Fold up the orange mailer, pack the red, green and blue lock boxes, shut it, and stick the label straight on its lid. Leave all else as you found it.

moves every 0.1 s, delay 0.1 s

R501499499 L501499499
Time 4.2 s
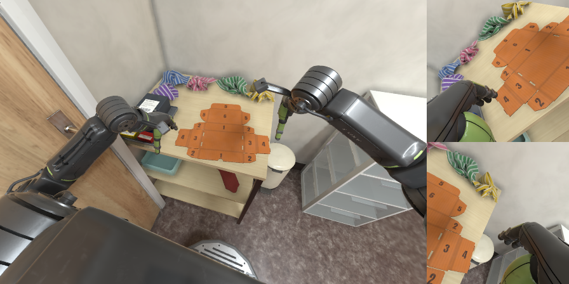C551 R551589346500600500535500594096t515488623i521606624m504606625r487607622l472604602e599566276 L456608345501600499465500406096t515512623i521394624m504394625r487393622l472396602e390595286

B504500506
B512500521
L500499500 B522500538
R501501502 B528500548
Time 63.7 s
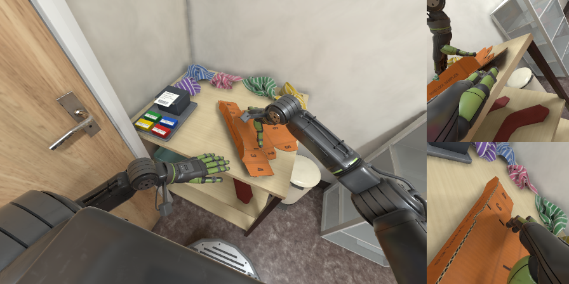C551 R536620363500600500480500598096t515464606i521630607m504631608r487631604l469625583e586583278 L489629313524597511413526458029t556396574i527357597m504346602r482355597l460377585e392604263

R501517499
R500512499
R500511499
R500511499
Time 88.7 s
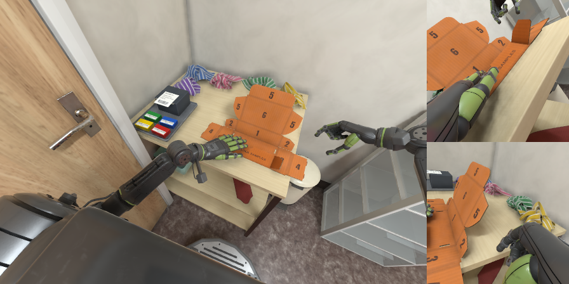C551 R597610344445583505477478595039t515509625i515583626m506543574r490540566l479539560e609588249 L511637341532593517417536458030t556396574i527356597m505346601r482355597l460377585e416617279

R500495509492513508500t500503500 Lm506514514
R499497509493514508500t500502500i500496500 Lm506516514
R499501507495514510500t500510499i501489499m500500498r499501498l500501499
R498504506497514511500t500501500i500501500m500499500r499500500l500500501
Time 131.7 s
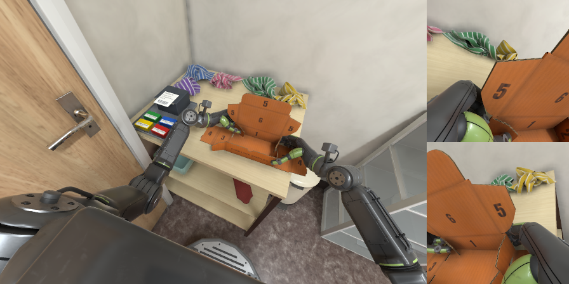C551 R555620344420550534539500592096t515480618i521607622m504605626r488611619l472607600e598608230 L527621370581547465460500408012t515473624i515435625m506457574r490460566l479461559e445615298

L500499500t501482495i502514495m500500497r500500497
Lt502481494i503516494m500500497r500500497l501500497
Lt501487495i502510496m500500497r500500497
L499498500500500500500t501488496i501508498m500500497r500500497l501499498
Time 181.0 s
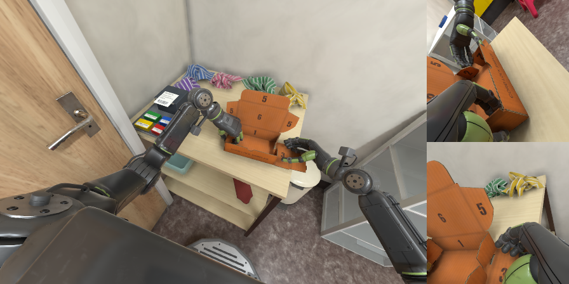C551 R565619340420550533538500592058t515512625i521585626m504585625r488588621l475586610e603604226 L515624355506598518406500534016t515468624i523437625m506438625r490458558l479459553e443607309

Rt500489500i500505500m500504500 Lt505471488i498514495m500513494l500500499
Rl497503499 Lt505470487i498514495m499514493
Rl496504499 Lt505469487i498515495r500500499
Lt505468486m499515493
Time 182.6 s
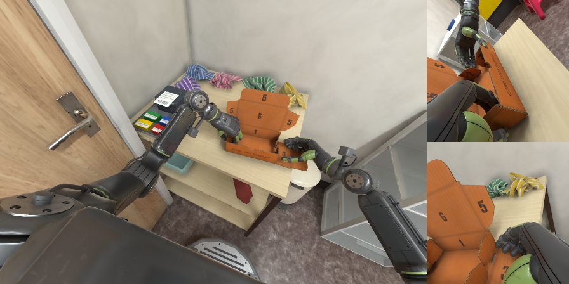C551 R564619340420550534538499592065t515506625i521587626m504587625r488588621l473592608e603604226 L515623355517597519406510533011t515465623i523438625m507439624r490457556l478458551e440610305

Rl495497501 L495498501500502489500
Rl495498501 L496497500500502492500
Rl495497501 L497498500500501495500m498517491r500500499
hold
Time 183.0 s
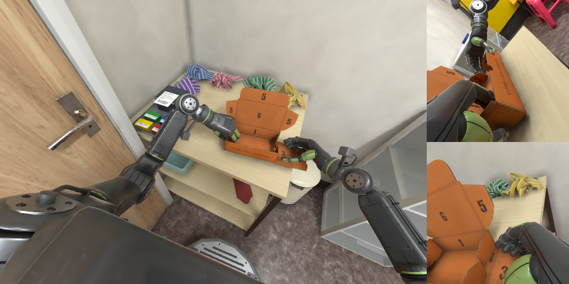C551 R564619341420550534538499592065t515506625i521587626m504587625r488588621l473590608e603604226 L514623355530594518409522536011t516465623i523438625m508439624r490457556l478458551e439611303

Rl495497501
Lt504470486
hold
Rl494498501
hold
Rl494497501
Rl494495501 L500500500498500501500t503475489i498515494m497516492
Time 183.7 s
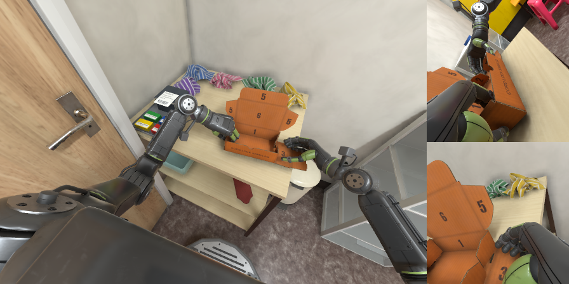C551 R564619341420550534538499592065t515506625i521587626m504587625r488588621l473589609e603604226 L514623355530593518410522536011t516465623i523438625m508439624r490456556l478458551e438611303

Rl494494502 L501503501495499506500t502478491i498513495m497514492
L502506501493499510500t502480492i498512495m497513493
Rl495494502 L502508501491499511500t503481493i499510496m498512494
L502508501491499511500t503481493i499508497m499510495
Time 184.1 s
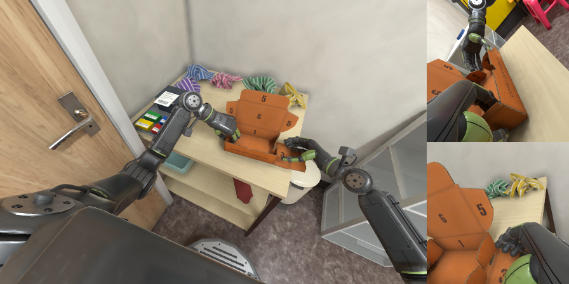C551 R565619341420550534538498592065t515506625i521587626m504587625r488588621l472586610e603604227 L514624356519598512407514534011t514467623i523440624m505440623r490457554l478458551e442608308

Rl495496500 L502510501490499512500i499506498m500508496
Rl496497500 L501512501490499512500
L501513502489499512500t504479492m500504498
L501513502488498513500t504480492
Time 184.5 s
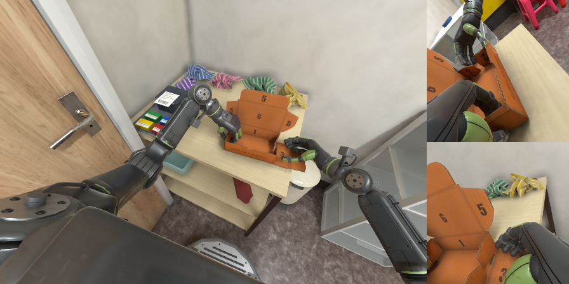C551 R565619341420550534538498592065t515506625i521587626m504587625r488588621l472584610e604604227 L514624357502600503406501533008t513467624i522444623m505444622r490457553l478458551e447603315

Rl497497501 L502513502488498513500i500501499
Rl497496501 L501513502489498510500t504480493
Rl496496501 L500512501492499505500
Rl496496500 Li500500501
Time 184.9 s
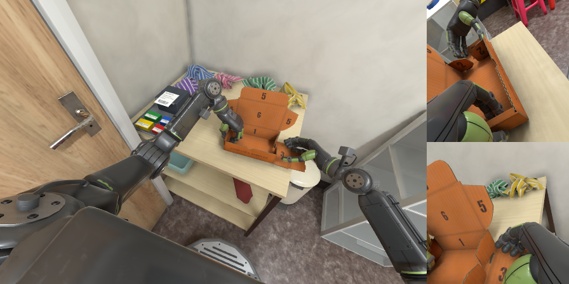C551 R565619341420550534538499592065t515506625i521587626m504587625r488588621l473583610e603604227 L514624357488599495406490532008t514468624i522445622m505445621r491457552l478458551e451598318

Rl497497500
hold
Rl499497501
Rl498497501
Rl498496501 L499510500t503482494i500499500m500500501
Rl498496500 L500508501t503484495m501499501
Rl498497500 Lt503485495i500498500
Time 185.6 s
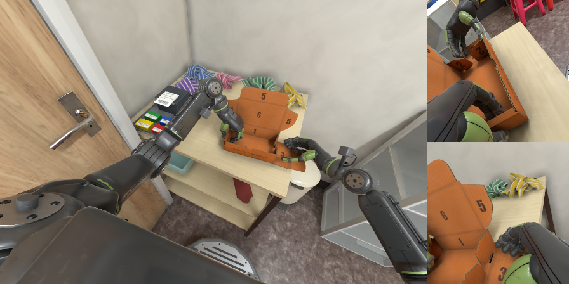C551 R565619341420550534538499592065t515506625i521587626m504587625r488588621l474580611e604604227 L515624357488599495406490532009t514468624i522444623m506444622r491457553l478458551e452598318

L500510501t503486495m500499500
L499513500t502486496i500498501
L499516500t502486496m500499500
L499517500t502486496
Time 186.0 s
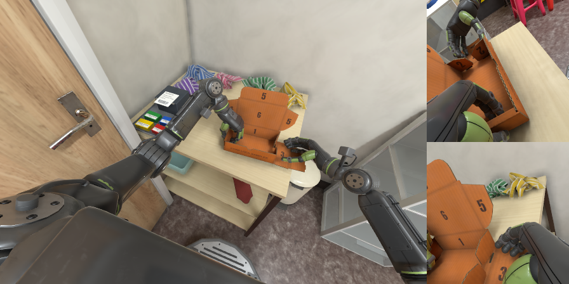C551 R565619341420550534538499592065t515506625i521587626m504587625r488588621l474580610e603604227 L515625357489599495406491532012t515469624i522442624m506443622r491457552l478458551e452598319

L498518500t502486496
R500500502500500500500l498499500 L500500502499500500500
hold
L500502501t501485496i500502499m500502500
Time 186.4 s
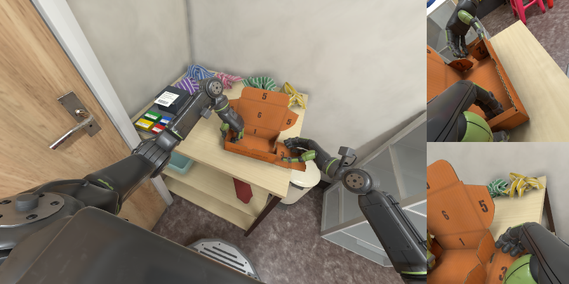C551 R565619341420550534538499592065t515506625i521587626m504587625r488588621l475579610e603604226 L515624357488599497406490533011t515468624i522442624m506442623r490457554l478458551e452598318

Rl498500501 Lt501486496
hold
Lt502486496i500501500m500503499
R499500500l498500500 L498504498497499500500
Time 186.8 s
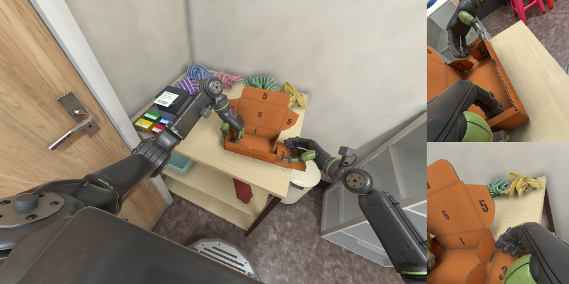C551 R565619341420550534538499592065t515506625i521587626m504587625r488588621l475580611e603604226 L515624357488599496406490532010t515468624i523443623m506443623r490457554l478458551e452598318

L497505496494498500500
Rl498501499 L496508496493498500500m500502499
Rl498502499 L497511496
Rl498502500 L496514497
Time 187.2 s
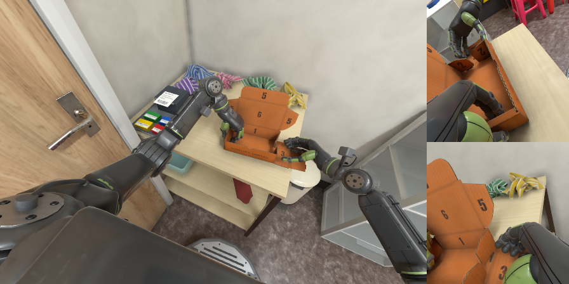C551 R565619341420550534538499592065t515506625i521587626m504587625r488588621l475580610e603604226 L515624357489599492406492532010t513469624i522444623m506444623r490457553l478458551e452597318

L496516497m500501500
L496517497
L496519497
hold
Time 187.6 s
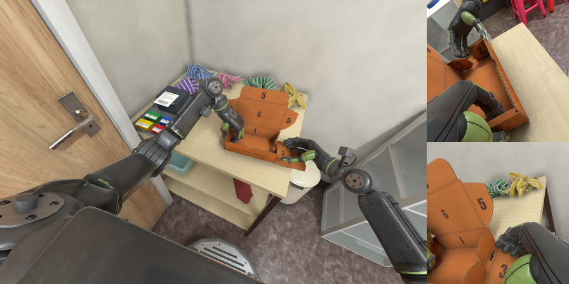C551 R565619341420550534538499592065t515506625i521587626m504587625r488588621l475582610e603604227 L515624357489599493406491532010t514469624i522444623m506444623r490457552l478458551e452597319

L496520497
Rl498501500
L495520497
hold
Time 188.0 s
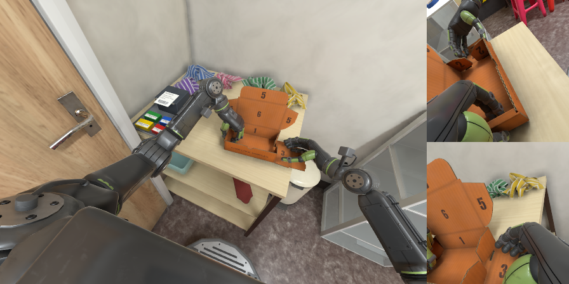C551 R565619341420550534538499592065t515506625i521587626m504587625r488588621l475582610e603604227 L515625358489599494406491532010t514469624i522444623m506444623r490457552l478458551e452597319

L495520497
hold
Rl499501500
hold
Rl499501499
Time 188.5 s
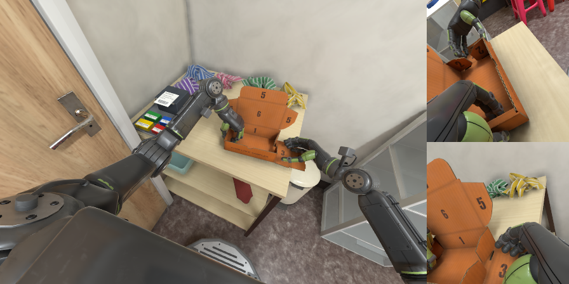C551 R565619341420550534538499592065t515506625i521587626m504587625r488588621l475583610e603604227 L515625358489599494406491532011t514469624i522444623m506444623r490457552l478458551e452597319

Rt500498500i500502500m500502500r500502500 Lt502485496r499500503
R499499501t500486500i500514500m500514500r500514500l502513494 L496515497t501493498r500500501
R500497501t500477497i500525495m500526497r500525497l504519492 L498506498t500501500m500499500
R501494500t500474492i500531486m500530490r500529490l506533480 L497502500498499497500t500502500i500498500m500498500r500500501
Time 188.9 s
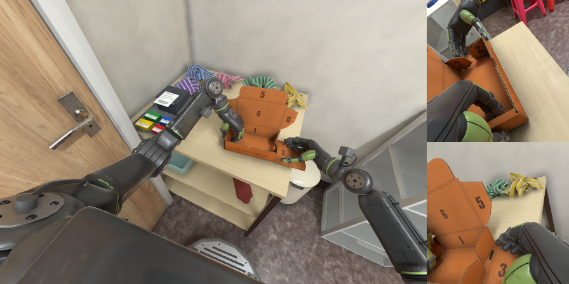C551 R565619341420550534538499592094t515493624i521602625m504601625r488602621l477594605e603604226 L515624357488599492406491532012t514471624i522444623m506443623r491457551l478458551e452597319

R501491499t501475487i500527483m500525486r500530483l497525485 L494500503503500493500i500499500
R502490498t500495497i500502499m500502499r500504499l498505497 L492500502506500491500
R504492498t500496497i500504497m500506496r500505496l498506494 L494499499506500491500m500498500r500501501l500500501
R505496499500499500500t499493493i500504496m500507495r500504496l498507493 L497499498505500494500i500500501
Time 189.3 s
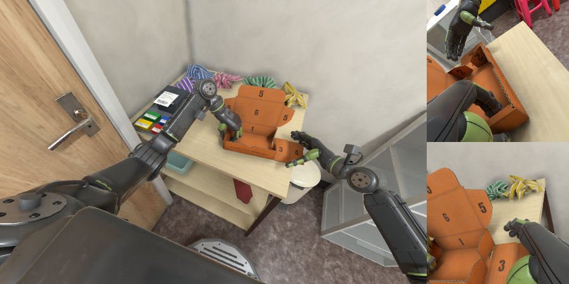C551 R566616340420550533538499592096t515476617i521620615m504620617r488622613l472615594e605602225 L514624357499600500405499532016t514472625i523442623m506441623r490458552l478458551e447601315

R507499502t500491492l497509491 Lr500500501
R507501505500498500500
R506502505t500498498m500501499r500500499l500501499 Li500501499
R502504504t500497497i500503498m500502498r500502498l500502498 Lt500498500
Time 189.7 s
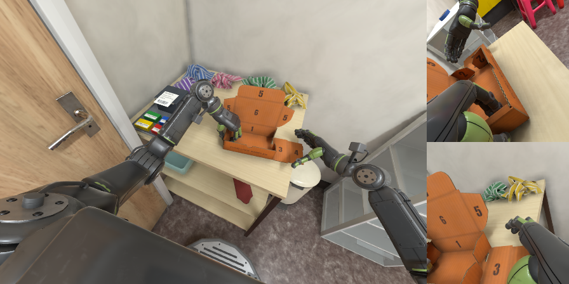C551 R569616341419550531536500593096t515466609i521627609m504628610r488629606l470624585e605602227 L514624358501600502405501532017t514473625i523441624m506440623r490458553l477458552e446602314

R497504503m500502498
R492504503 Lt500498499
R491503503 Lt500498499
R491502502
